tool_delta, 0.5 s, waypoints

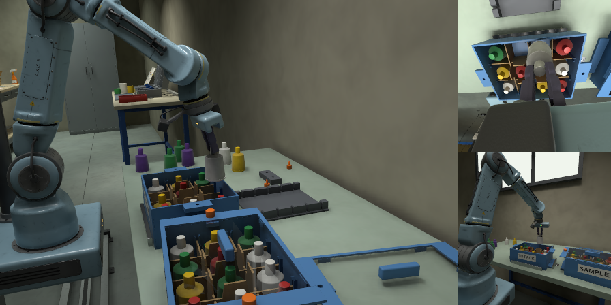R -53 212 897, 23 97 9, 40 -1 -92, 15. Base. Camera 401, -1 25 97, 100 4 0

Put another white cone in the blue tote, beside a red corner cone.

R492502508500500500485
